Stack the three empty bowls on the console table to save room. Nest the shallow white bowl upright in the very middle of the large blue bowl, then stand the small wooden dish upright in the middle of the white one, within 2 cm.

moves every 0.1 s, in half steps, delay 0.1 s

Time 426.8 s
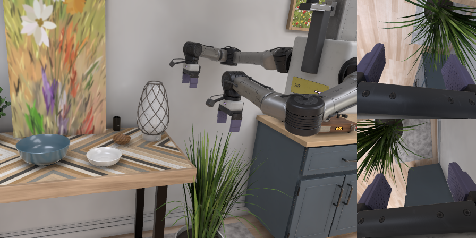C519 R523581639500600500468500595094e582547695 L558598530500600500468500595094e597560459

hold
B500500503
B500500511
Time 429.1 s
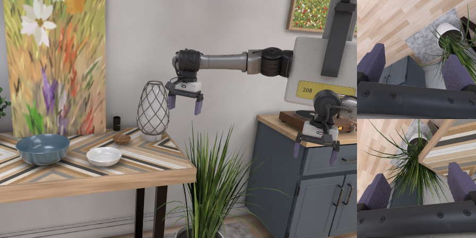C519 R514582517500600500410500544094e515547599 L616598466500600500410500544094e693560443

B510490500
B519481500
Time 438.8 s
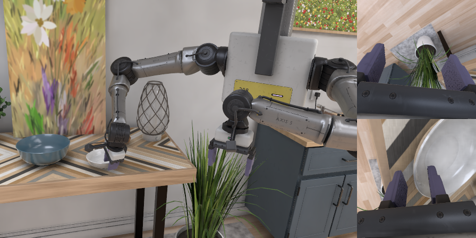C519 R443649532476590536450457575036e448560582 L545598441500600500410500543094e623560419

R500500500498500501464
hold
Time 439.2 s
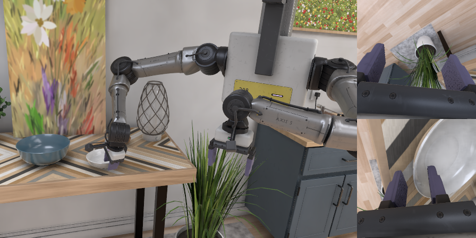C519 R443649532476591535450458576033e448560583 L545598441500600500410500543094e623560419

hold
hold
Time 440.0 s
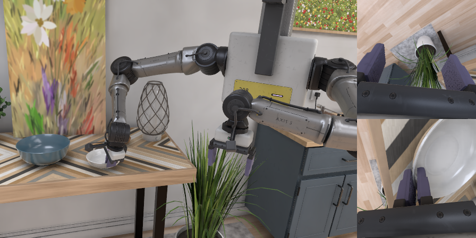C519 R443648532476591535450458576007e448559583 L545598441500600500410500543094e623560419

R485430500
R471414501
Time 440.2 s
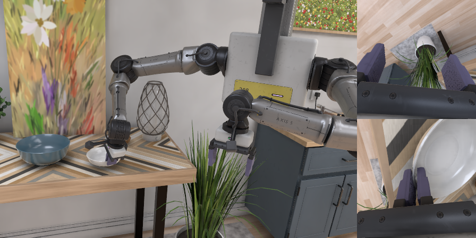C519 R443644532477591534450458576007e448558584 L545598441500600500410500543094e623560419

R447414498
R424428499502500499500
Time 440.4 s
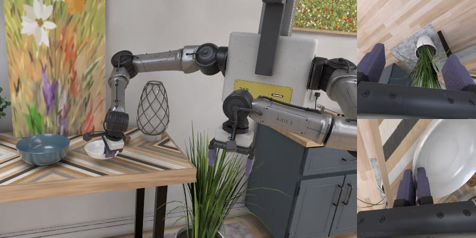C519 R441636532476591534450458576007e447552586 L545598441500600500410500543094e623560419

R407450499
R397468500
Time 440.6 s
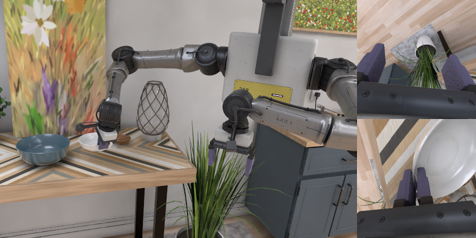C519 R430626532477591534450459576007e447547588 L545598441500600500410500543094e623560419

R392484499
R390494498
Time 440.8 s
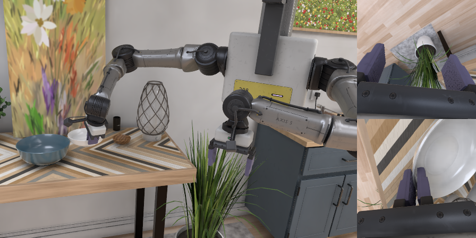C519 R419624532477591534449459576007e447548587 L545598441500600500410500543094e623560419

R392500497
R391502500503498501500
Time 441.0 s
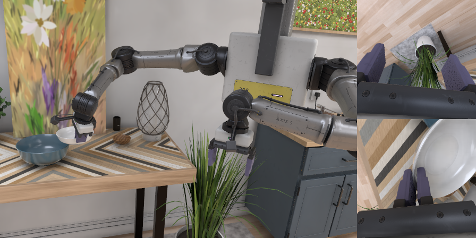C519 R407623531478591534449459576007e446551584 L545598441500600500410500543094e623560419

R397502500e494530456
R407500499e492526448
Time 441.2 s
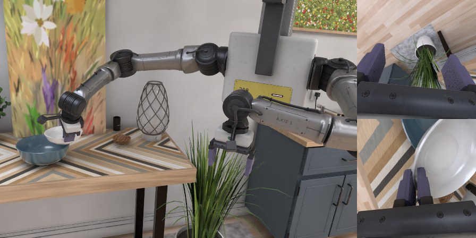C519 R398624531478591534449459576007e446552582 L545598441500600500410500543094e623560419

R422500498
R439500499
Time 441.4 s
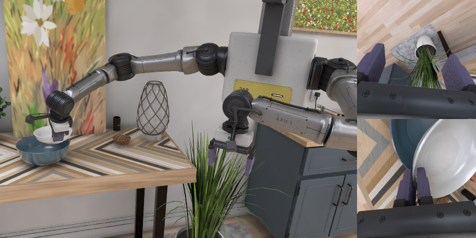C519 R386624531478591535449459575007e445556574 L545598441500600500410500543094e623560419

R466500498
hold
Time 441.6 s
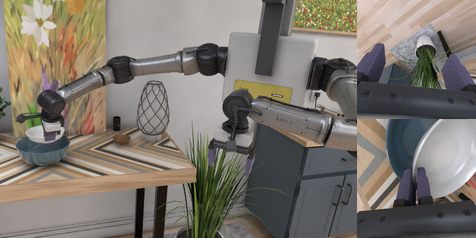C519 R381624531478591534449459575007e445557572 L545598441500600500410500543094e623560419

hold
hold
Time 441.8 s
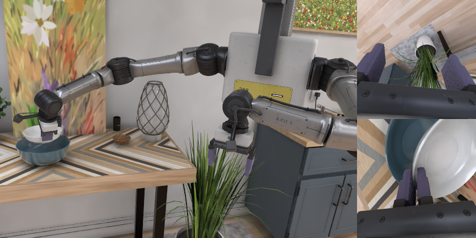C519 R380624531477591535449459575007e445558571 L545598441500600500410500543094e623560419

R497518503503500503500
R496538506
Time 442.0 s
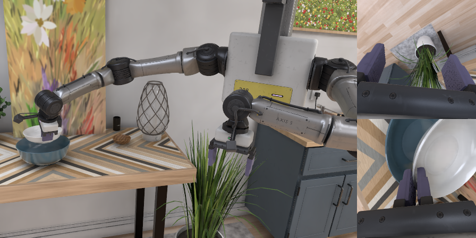C519 R380624531477591535449459575007e445558571 L545598441500600500410500543094e623560419

R497552505501500504500
R497552505
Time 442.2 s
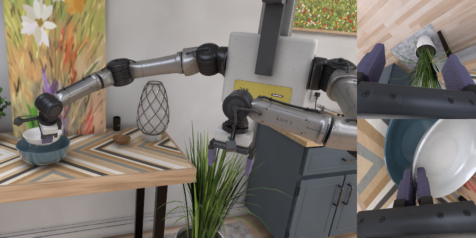C519 R380628532476591535449458575007e445560570 L545598441500600500410500543094e623560419

R497548505
R497540505
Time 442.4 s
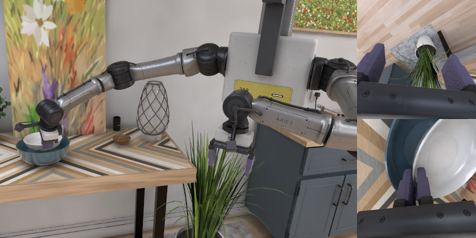C519 R379635532476590535450457575007e446563569 L545598441500600500410500543094e623560419

R496534506490500495500
R497532503477500487500
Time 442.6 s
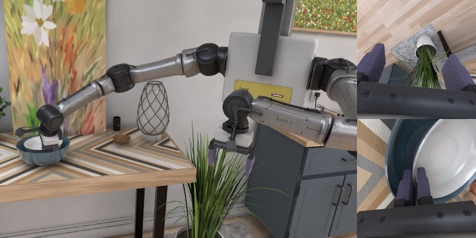C519 R379640533476591534449458575007e447566567 L545598441500600500410500543094e623560419

R500530500471500482500
R502530493473500481510
